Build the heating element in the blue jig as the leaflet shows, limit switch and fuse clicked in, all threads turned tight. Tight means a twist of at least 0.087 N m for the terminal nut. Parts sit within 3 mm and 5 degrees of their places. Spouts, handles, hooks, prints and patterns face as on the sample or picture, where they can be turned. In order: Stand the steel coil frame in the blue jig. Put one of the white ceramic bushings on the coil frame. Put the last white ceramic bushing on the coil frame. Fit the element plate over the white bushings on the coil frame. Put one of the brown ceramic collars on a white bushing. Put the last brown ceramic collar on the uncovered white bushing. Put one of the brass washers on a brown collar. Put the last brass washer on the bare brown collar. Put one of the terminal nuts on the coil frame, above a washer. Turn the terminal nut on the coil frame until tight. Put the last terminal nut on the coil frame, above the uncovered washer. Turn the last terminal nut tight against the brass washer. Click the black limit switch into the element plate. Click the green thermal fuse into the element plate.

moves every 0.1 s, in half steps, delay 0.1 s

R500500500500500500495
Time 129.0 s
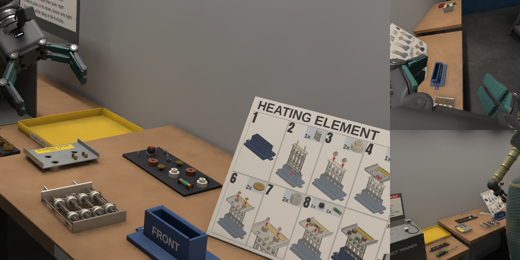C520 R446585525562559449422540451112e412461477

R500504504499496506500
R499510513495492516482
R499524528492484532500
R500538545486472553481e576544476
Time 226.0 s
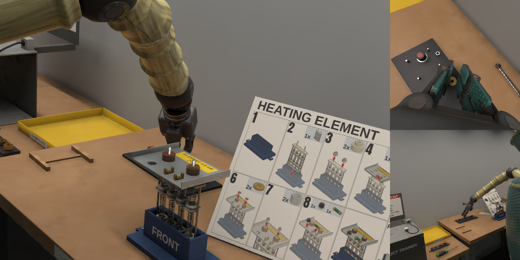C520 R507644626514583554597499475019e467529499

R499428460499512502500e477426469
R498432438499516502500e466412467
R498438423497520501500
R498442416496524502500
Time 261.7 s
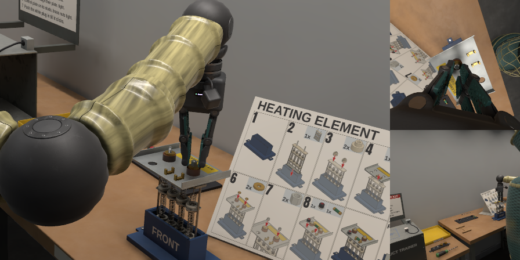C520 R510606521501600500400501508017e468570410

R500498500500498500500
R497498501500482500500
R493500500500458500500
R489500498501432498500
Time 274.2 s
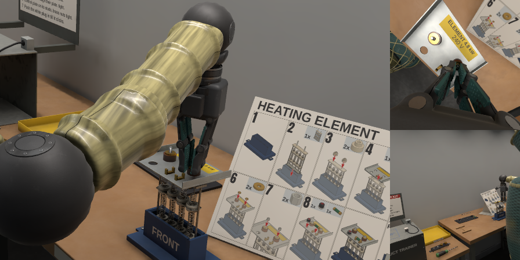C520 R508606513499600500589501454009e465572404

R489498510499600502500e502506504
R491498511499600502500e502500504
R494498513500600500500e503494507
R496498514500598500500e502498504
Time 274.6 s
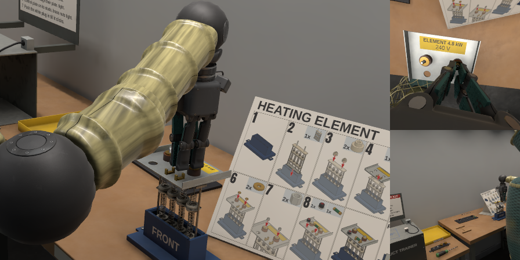C520 R506606515499600500542501409009e465572405

R498498515500598500500e505500510
R500498514499600502500e505498510
R503498514500602500500e506496513
R506500513500602500500e503496507
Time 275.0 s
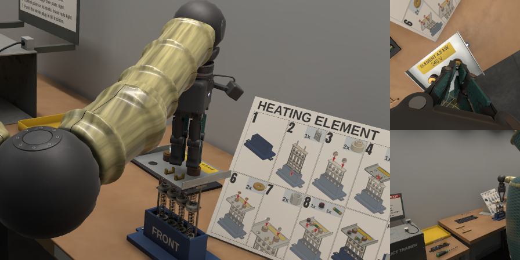C520 R506606518500600501460501408009e467572407

R509498512500604500500e506496513
R511500509500604500500e506498513
R512500507500602500500e503494507
R510500504500586500500e503498507
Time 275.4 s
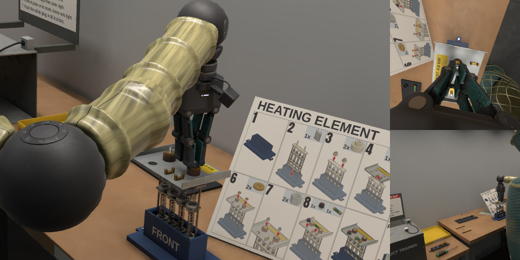C520 R508606520501600501408501462010e468571410

R508500503500564500500
R504500500500536500500
hold
hold
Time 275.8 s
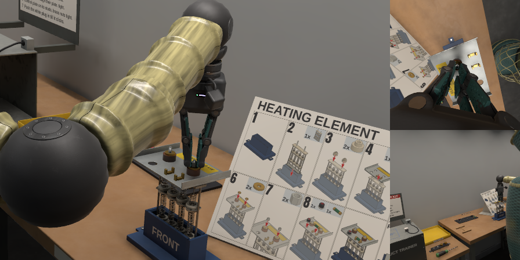C520 R510606521501600501400501500010e468571410

hold
hold
R499500502500502500510
R499500502500502500508
hold
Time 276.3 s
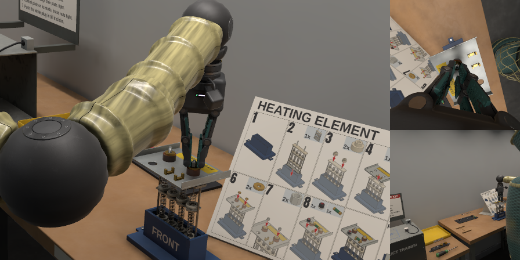C520 R510606521501600501400501501018e468571410

hold
R499488502
R499472502
R497458512500498500500
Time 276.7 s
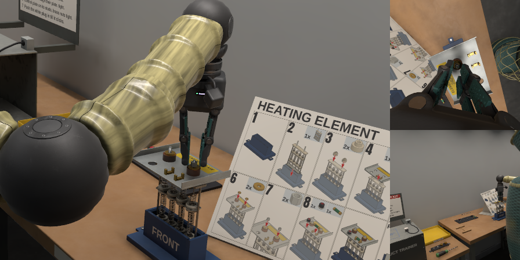C520 R510604521501600501400501501019e468569410

R494448532500496500500
R491460560500492500500e517462548
R488490587498488499500e523466569
R486512602498488499500e529488586
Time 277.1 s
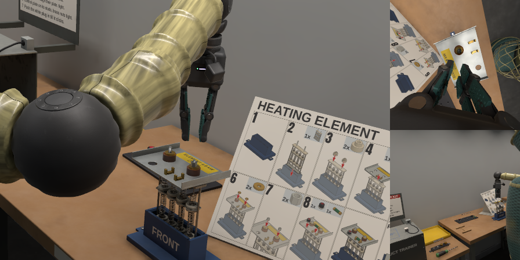C520 R509596530501600501400501497019e470565416

R485522608500488500500
R486524606500486500500
R484522605500486500500
R483522607500486500500e517506595
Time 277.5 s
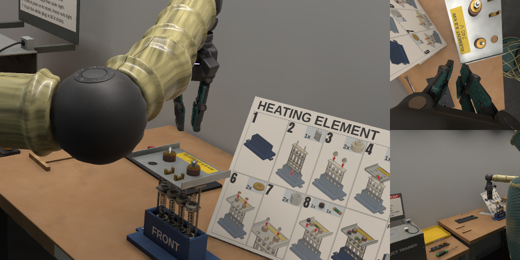C520 R506601553500600500401500487019e476563436

R483524607501486498500e513512593
R486526606503486499500e510514593
R485526604503488499500e507510596
R485532604501488498500e501512593
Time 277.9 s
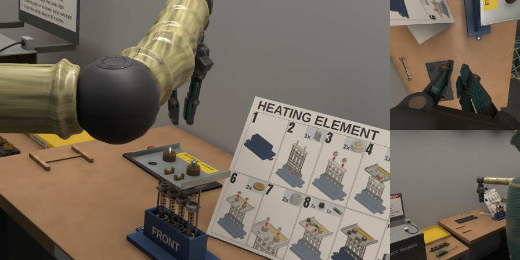C520 R502607579500600500403500476019e480565463

R485536604501486498500e498512595
R486540602501486498500e494518593
R486542599500486500500
R487544598500488500500
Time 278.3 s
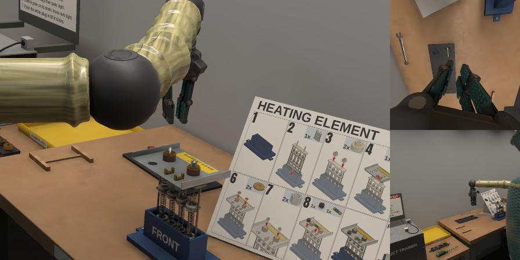C520 R500615601500600499406500465019e478568484

R487546598501488498500
R487546598503486499500
R487546598501486498500
R488546599501486498500e466526597
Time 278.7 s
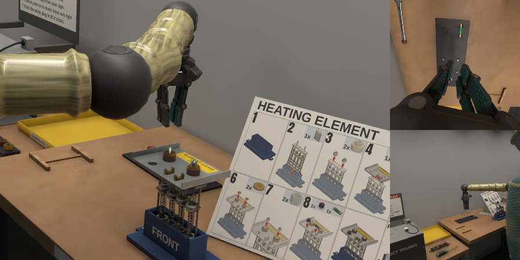C520 R497625623500600499410499456019e473572506

R487544600501486498500e461526601
R488546591501488498500
R490550576501490498500
R493548552
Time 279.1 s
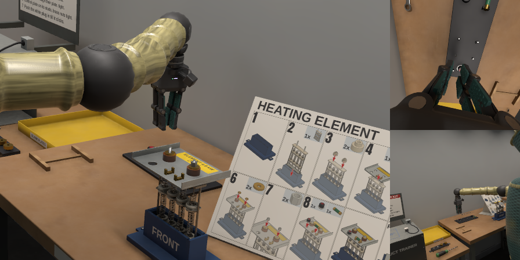C520 R494635642500600499415499448019e464577527

R496542526501496498500
R500530507
R503514499503500499500
hold
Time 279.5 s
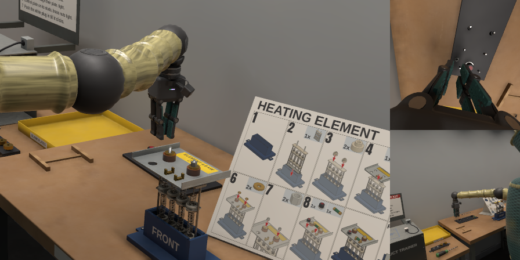C520 R494642646500600499416499447019e461581531

hold
hold
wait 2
R499500497
hold
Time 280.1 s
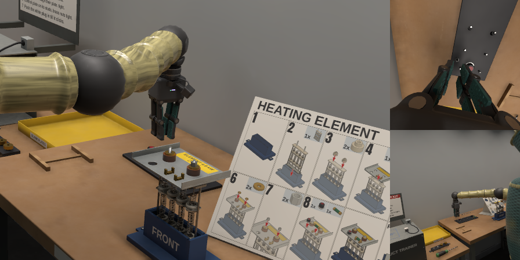C520 R494642646500600500415500447019e462581531

hold
hold
R500510500
R502524501
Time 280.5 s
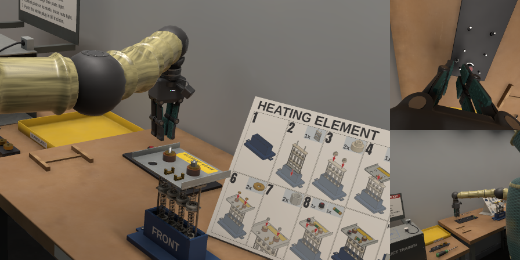C520 R494642646500600500415500447019e462581530

R502532501
R501532503
R500528500
R500522500
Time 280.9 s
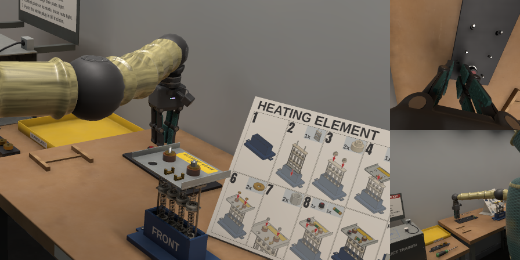C520 R494649646500600500415500447019e461585531

R501514498
R500510500
hold
hold
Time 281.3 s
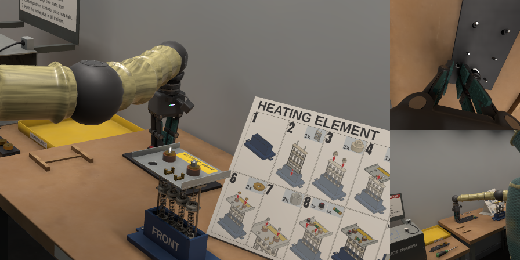C520 R495652646500600500415500447019e461586531

R498500499499500497488
hold
R500498500500500500500
hold
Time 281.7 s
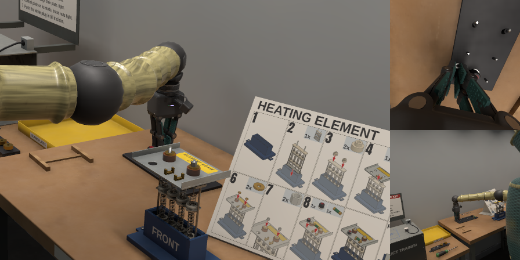C520 R494652646501600500415501447010e461586531

hold
hold
R500484500
R500466500500498500500
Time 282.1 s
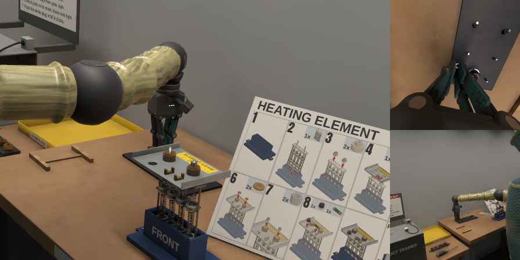C520 R495651646501600500415500447010e461585531

R501444491500488500500
R501432479500474500500
R503440462500450500500e525476459
R505454447500426500500
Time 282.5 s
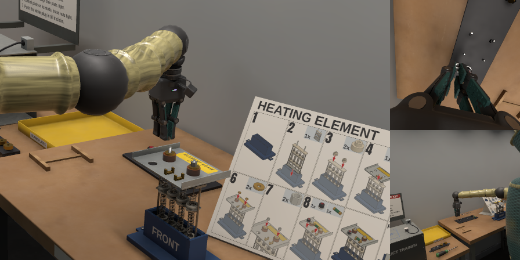C520 R495638641501600500428501430010e465579525

R506470438499414502500
R505474435499412502500
R504474437499412502500
R505474435499410502500
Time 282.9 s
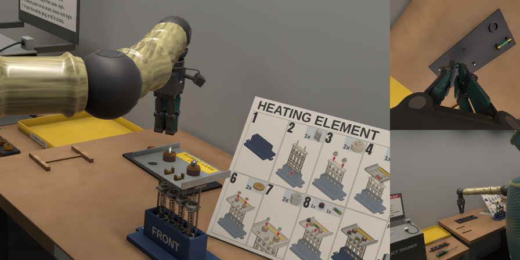C520 R496632628501600500486500401010e472575510

R505474435500410500500e523494432
R505474435500412500500
R505474435497412501500
R505474435497410501500
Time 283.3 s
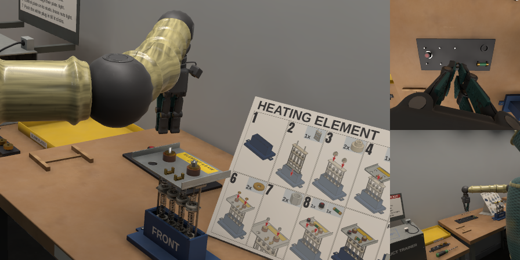C520 R497627615501600500544500410010e475574499

R504476437500410500500
R507474436500412500500e512494439
R507472436499412502500e509498440
R507474436497410501500
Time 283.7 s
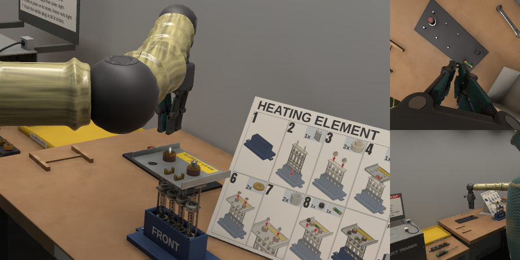C520 R498621599501600500594499465010e479571481

R507474436498410499500
R504474437500412500500
R504474437499412502500e503494443
R505474435499410502500e501494442
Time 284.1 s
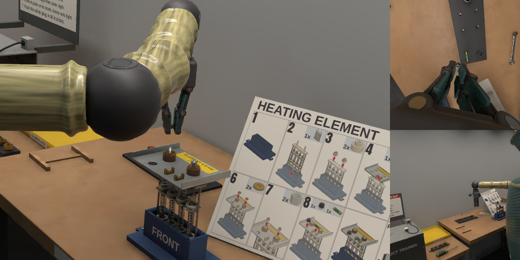C520 R499616587501600500597499523010e480568470

R505474435499410502500e499492441
R505472435498410499500e498496442
R504474437498412499500
R506476438499412502500
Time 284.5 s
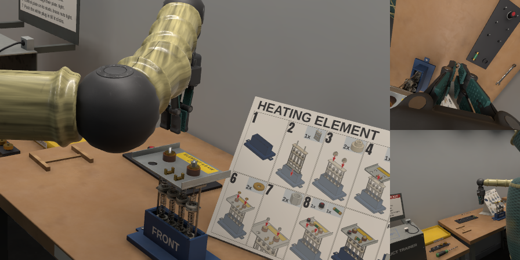C520 R500610570501600500555500584010e479567454

R507474436499410502500
R505474435500410500500e493500444
R504474437498412499500
R504476437498412499500
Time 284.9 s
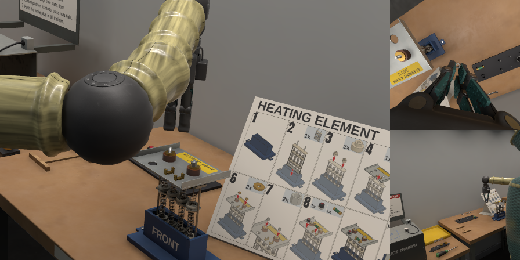C520 R502604556501600500490500600010e477566441

R506474438499410502500
R504472437499410502500e488502448
R505476439498416499500
R505486447498426499500
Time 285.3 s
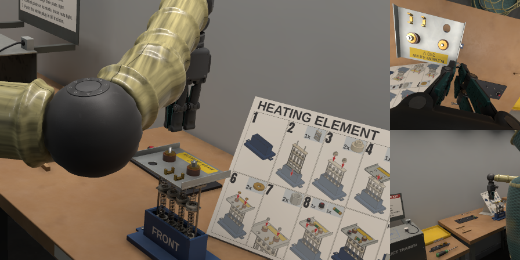C520 R503599542501600500431501573010e475565429

R502500466499452502500
R498516487499478502500
R500516500
hold
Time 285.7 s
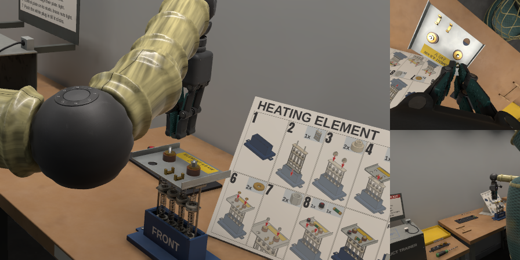C520 R503601538500600499416501555010e473566425

hold
R498498499
R498500499
R494502491
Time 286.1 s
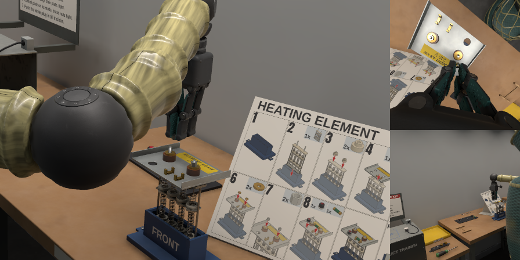C520 R503601538500600499417501555010e473566424

R492504483
R493506481
R494506487
R494508494
